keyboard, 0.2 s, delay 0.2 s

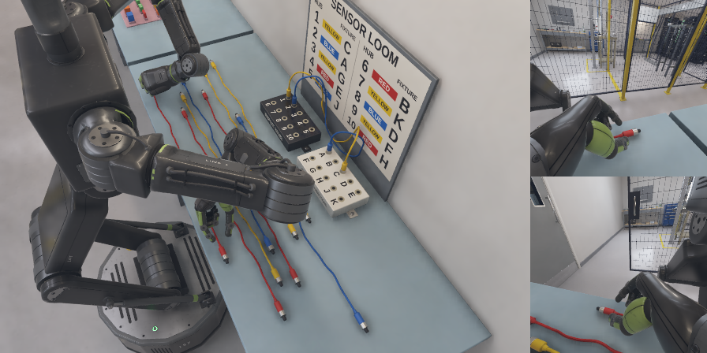R -106 850 476, 22 74 -64, -91 -8 -40, 12, tips 14 28 124, 15 66 125, 6 43 74, -10 40 66, -21 39 59. L -367 855 1042, -35 74 58, 90 9 43, 12, tips 15 -28 124, 15 -66 125, 6 -44 74, -10 -40 66, -22 -40 59. Base. Camera 896, 0 79 61, 100 0 0

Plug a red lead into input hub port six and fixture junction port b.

R> d1
